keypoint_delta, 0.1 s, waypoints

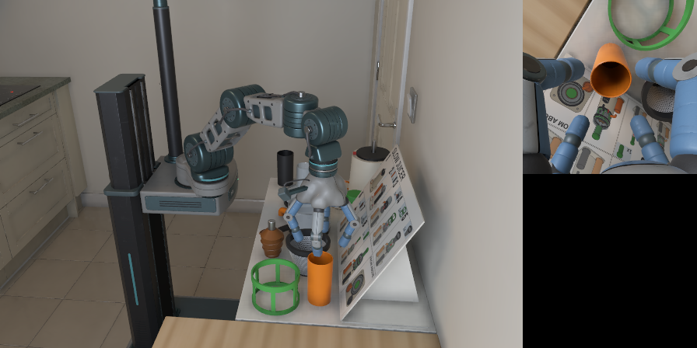R 118 589 935, 0 100 0, 25 0 97, 77, tips 0 -48 157, 48 0 158, 0 48 158, -48 0 158. Base. Camera 761, -1 42 91, 100 2 0

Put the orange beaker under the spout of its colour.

R500500501500500494502500503i500500500m500500500r500500500 B500500500
